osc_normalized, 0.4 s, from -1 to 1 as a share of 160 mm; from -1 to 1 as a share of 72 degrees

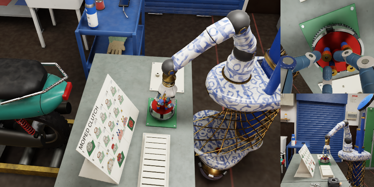R 484 134 117, 0 -1 -100, 45 -89 0, 26, tips 0 -21 147, 18 11 146, -18 11 147. Base. Camera 735 972 1212, -9 -64 -76, -99 15 -1

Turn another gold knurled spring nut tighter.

[-0.007, 0.006, -0.048, 0.008, 0.001, 0.624, 0.63, 0.000, 0.000, 0.000, 0.000, 0.000, 0.000, 0.000, 0.000, 0.000, 0.000, 0.000, 0.000]
